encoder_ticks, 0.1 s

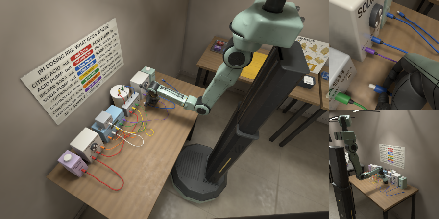R joints 7 5 93 -13 -88 102, 560 -88 902, 33 35 -88, -20 -88 -43, 2, tips 23 40 129, 25 69 131, 8 54 76, -13 51 67. Torso joints 830. Base. Camera 207 738 1976, 16 -60 -78, -96 -29 3
2132,2103,3105,1896,1052,3214,2,23,40,129,25,69,131,8,54,76,-13,51,67,830,0,0,2048

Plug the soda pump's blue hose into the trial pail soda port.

2132,2141,3056,1895,1062,3222,0,24,44,127,25,65,128,8,54,76,-13,51,68,830,0,0,2048
